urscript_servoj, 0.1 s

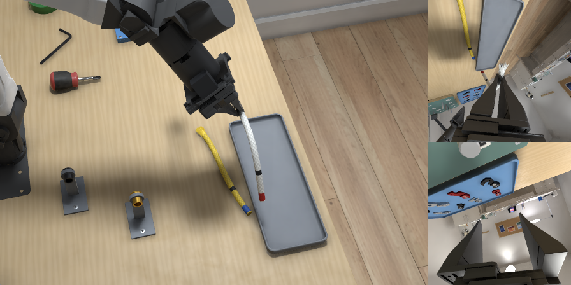R joints -3 -35 153 3 86 7, 361 -297 898, 86 3 -51, 4 99 13, 75. L joints 17 -3 110 35 76 -67, 443 182 950, 51 -40 -76, 85 14 50, 8. Camera 248 -511 1804, 14 59 -80, 97 -23 0
servoj([-0.0449, -0.6105, 2.6688, 0.0442, 1.5017, 0.1148]) # right
rq_move(0) # right
servoj([0.2981, -0.0505, 1.9134, 0.6038, 1.3343, -1.1669]) # left
rq_move(229) # left

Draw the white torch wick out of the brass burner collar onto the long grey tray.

servoj([0.3277, 0.0916, 1.8285, 0.5384, 1.3503, -1.1533]) # left
rq_move(255) # left
